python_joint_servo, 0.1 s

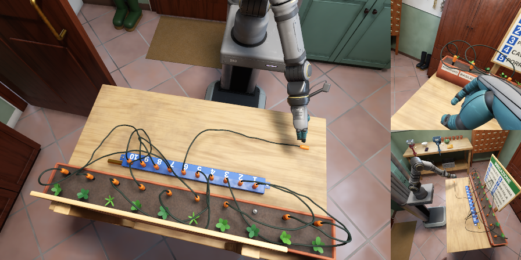R joints 3 25 35 124 43 -24 -12, 487 237 125, 17 42 -89, 98 -13 13, 12, tips 13 22 105, 12 56 106, 5 36 62. Torso joints 578. Base. Camera 871 -19 892, -40 -13 -91, -21 98 -4
arm.servo_j([0.058, 0.444, 0.606, 2.164, 0.757, -0.417, -0.207])
arm.gripper.move(0.012)
arm.move_thumb(0.013, 0.022, 0.105)
arm.move_index(0.012, 0.056, 0.106)
arm.move_middle(0.005, 0.036, 0.062)
torso.move(0.578)
base.move(0.000, 0.000, 0.000)

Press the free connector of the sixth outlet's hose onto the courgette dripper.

arm.servo_j([0.111, 0.644, 0.674, 2.185, 0.592, -0.577, 0.020])
arm.move_thumb(0.013, 0.021, 0.104)
arm.move_index(0.012, 0.056, 0.105)
